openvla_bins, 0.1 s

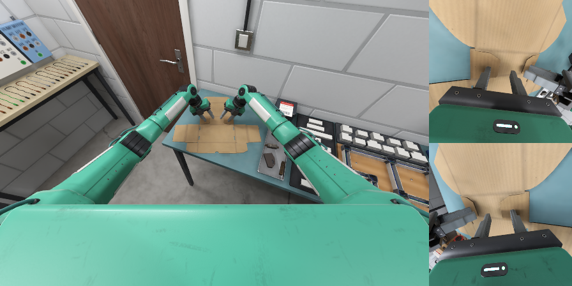R 67 -150 868, -47 49 74, 88 27 39, 45. L -36 -152 869, 47 50 73, 88 -27 -39, 45. Base. Head 0 56. Camera 671, 0 -56 -83

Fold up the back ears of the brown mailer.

128 128 128 128 128 128 104 128 128 128 128 128 128 103 128 128 128 128 128
